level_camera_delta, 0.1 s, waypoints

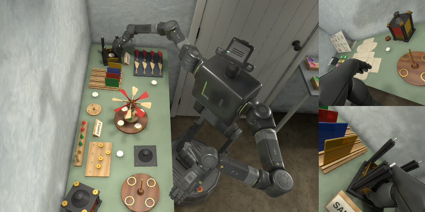R -143 1464 1468, 0 100 0, -97 0 -25, 0, tips 15 39 124, 21 52 125, 4 53 124, -12 52 122, -28 51 109. L 222 1234 433, 0 100 0, 74 0 67, 96, tips 15 12 123, 21 -106 124, 4 -106 125, -13 -107 122, -28 -104 102. Base. Camera 1521, 8 81 57, 99 -10 0

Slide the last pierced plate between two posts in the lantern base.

R500503500500500500501t500503499i500498499m500499500r500499500l500500500 L501500500500500500500 B500500500
